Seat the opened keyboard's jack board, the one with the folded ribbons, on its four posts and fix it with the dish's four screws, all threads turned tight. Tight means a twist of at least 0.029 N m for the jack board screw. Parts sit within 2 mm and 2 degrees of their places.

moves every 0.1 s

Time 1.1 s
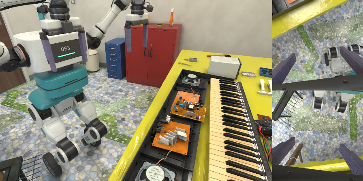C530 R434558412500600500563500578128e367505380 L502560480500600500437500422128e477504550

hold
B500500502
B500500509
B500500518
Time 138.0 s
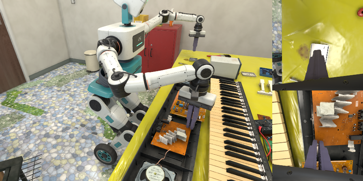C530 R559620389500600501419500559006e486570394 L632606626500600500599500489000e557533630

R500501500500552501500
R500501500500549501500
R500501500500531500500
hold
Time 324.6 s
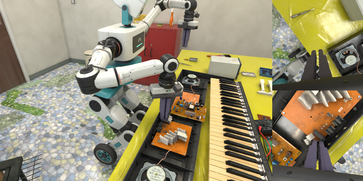C530 R532620403501600499400501494006e459564389 L588577554500600500569500428008e550510618

R503502501501541500500
R502502501501520500500
hold
hold
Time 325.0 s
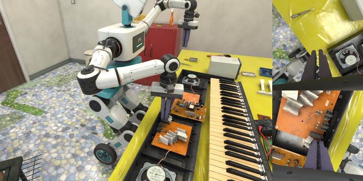C530 R533620403501600500402501521006e460564389 L588577554500600500569500428008e550510618

hold
R500501501501501500510
R500500501501501500504
hold
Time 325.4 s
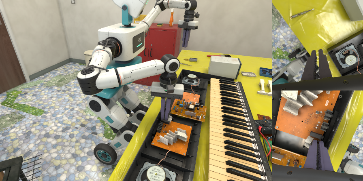C530 R533620403501600500402501522006e460564389 L588577554500600500569500428008e550510618

R500500501500497500500
R499500501500478500500
R497500500500459500500
R496500499500451500500e496497500
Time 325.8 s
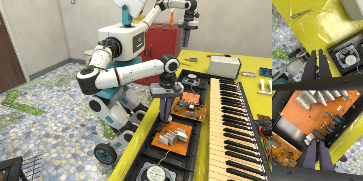C530 R532620403500600500401500489009e459565389 L588577554500600500569500428008e550510618

R496500498500453500500e496496500
R498501499500470500500
R500502500
hold
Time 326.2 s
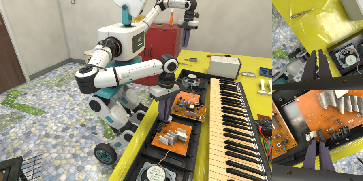C530 R531620402500600500416500446010e458564389 L588577554500600500569500428008e550510618

R501502500500500499500
hold
hold
R500502500500501500490
hold
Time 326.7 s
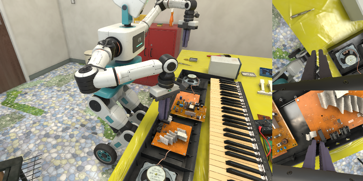C530 R531620402501600500416500446009e458563389 L588577554500600500569500428008e550510618

hold
hold
R501502500500504500500
R502502500500522500500
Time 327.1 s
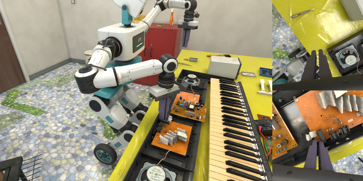C530 R531620403501600500412500452006e458564389 L588577554500600500569500428008e550510618

R504502501501542500500
R505502500501551500500
R505502500501549500500
R503502500500531500500
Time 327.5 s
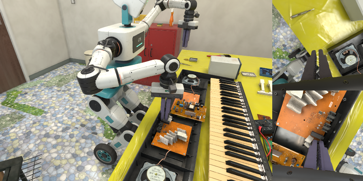C530 R533620402500600500402500518006e459564389 L588577554500600500569500428008e550510618

hold
R501502501
hold
R501502501501501500510
R501501501501501500505
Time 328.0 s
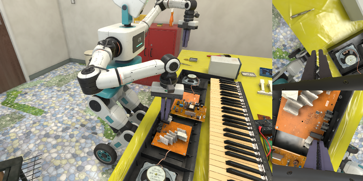C530 R533620402500600500402500521006e460564389 L588577554500600500569500428008e550510618

hold
hold
hold
hold
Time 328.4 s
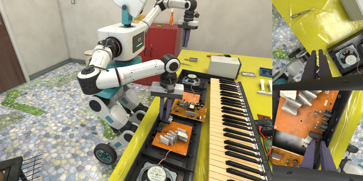C530 R533620403500600500402500522015e460564389 L588577554500600500569500428008e550510618

hold
hold
hold
hold
R500497500
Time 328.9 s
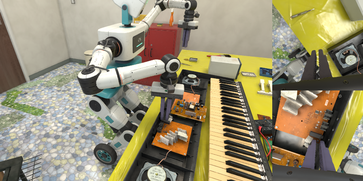C530 R533620403500600500402500522011e460564389 L588577554500600500569500428008e550510618

R500491500
R500480500
R500470500
R498459501e505488499
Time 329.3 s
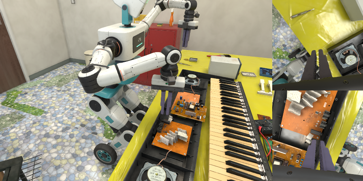C530 R533610403500600500402500522011e461563389 L588577554500600500569500428008e550510618

R494453502
R488456504
R484463506500500500500
R482466507e491481501 Le499500500
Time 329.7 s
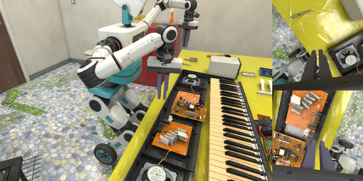C530 R527591405501600500402501522011e462558389 L588577554500600500569500428008e550510618

R482470507e486475502
R483472506e485475503
R484474506e486476504
R486475506e487476505
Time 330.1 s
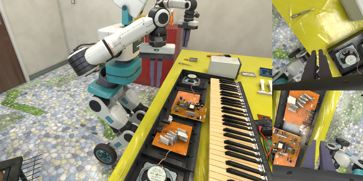C530 R520579408501600500402501522011e455547390 L588577554500600500569500428008e550510618

R487477505e488478506
R490483504e490483505
R495492502
R499498500
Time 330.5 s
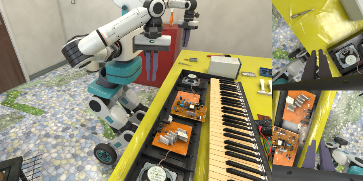C530 R516573409501600500402501522011e451540392 L588577554500600500569500428008e550510618

hold
hold
hold
hold
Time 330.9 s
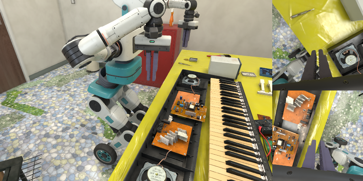C530 R516573409501600500402500522011e451540392 L588577554500600500569500428008e550510618

hold
hold
hold
hold
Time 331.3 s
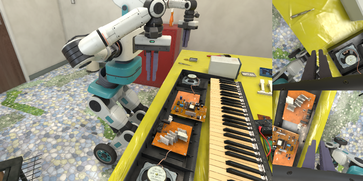C530 R516573409501600500402500522011e451540392 L588577554500600500569500428008e550510618

done
